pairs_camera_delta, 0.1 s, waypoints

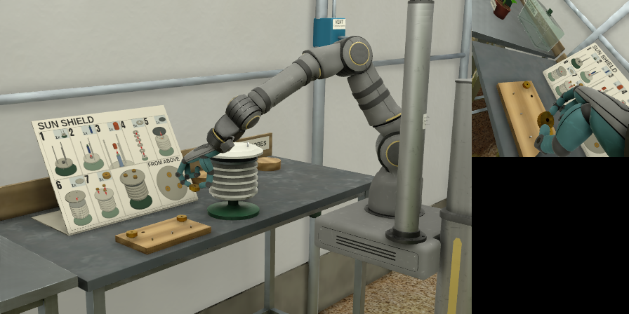R -96 73 1427, -5 97 23, -95 -11 28, 11, tips 14 22 91, 15 54 92, 5 37 54. Base. Camera 1355, 0 -98 -22

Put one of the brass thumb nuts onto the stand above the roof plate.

position x=+30 y=-52 z=-10 rotation rx=+0.3 ry=-6.7 rz=-1.1 grip=-11 thumb thumb_x=+1 thumb_y=+6 thumb_z=-3 index index_x=+1 index_y=-7 index_z=-3 middle middle_x=+0 middle_y=+1 middle_z=-1 | base forward=+0 left=-1 turn_left=+0.0
